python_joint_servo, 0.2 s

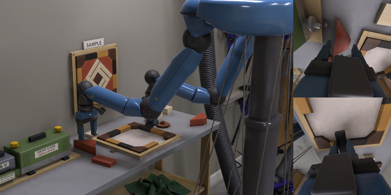R joints -37 17 96 0 -112 -58, 437 55 84, 1 0 -100, 100 9 1, 28. L joints 17 26 80 0 -106 -17, 562 367 72, -1 0 -100, 1 -100 0, 67. Torso joints 752. Base. Camera -868 1646 852, 61 -73 -30, -76 -64 0
right.servo_j([-0.650, 0.290, 1.679, -0.001, -1.963, -1.010])
right.gripper.move(0.028)
left.servo_j([0.304, 0.454, 1.389, -0.001, -1.854, -0.290])
left.gripper.move(0.067)
torso.move(0.752)
base.move(0.000, 0.000, 0.000)

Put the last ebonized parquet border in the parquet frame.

right.servo_j([-0.756, 0.248, 1.732, -0.002, -1.983, -0.869])
right.gripper.move(0.000)
